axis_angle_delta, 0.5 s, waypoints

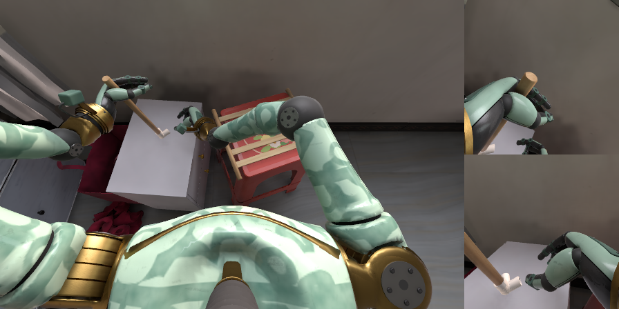R 446 173 466, 8 80 -60, 100 -9 0, 19, tips 13 17 104, 13 61 105, 5 36 62. L 431 202 640, 54 -82 -20, -80 -57 18, 5, tips 12 -30 105, 19 -47 105, 3 -48 105. Head 0 66. Camera 113 3 964, 40 0 -92, 0 -100 0

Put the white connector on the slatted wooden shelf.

right position: -2.4 2.6 -0.9; rotation: 0.94 -0.01 -0.34 1.9; gripper: 1.9; thumb: 0.0 0.0 0.0; index: 0.0 0.0 0.0; middle: 0.1 0.0 0.0
left position: 0.9 1.3 -1.9; rotation: 0.77 -0.37 -0.52 28.5; gripper: 0.6; thumb: 0.0 0.1 0.0; index: 0.0 -0.1 0.0; middle: 0.0 -0.1 0.0
